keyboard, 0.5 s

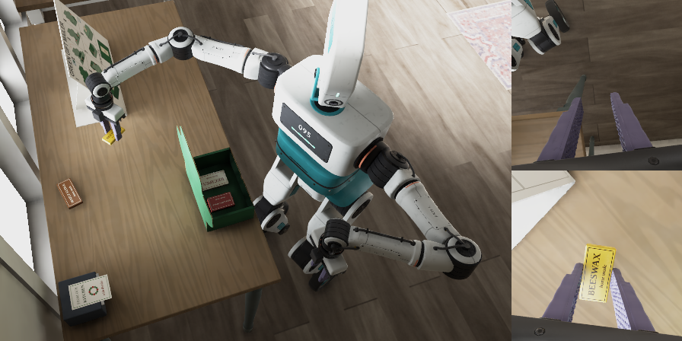R -430 1449 1042, 0 100 0, 85 0 -53, 39. L 266 1362 510, 0 100 0, 37 0 -93, 40. Base. Camera 1514, 5 85 53, 100 -6 0

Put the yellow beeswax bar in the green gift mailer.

R> d43 r13 w12 e5 x14
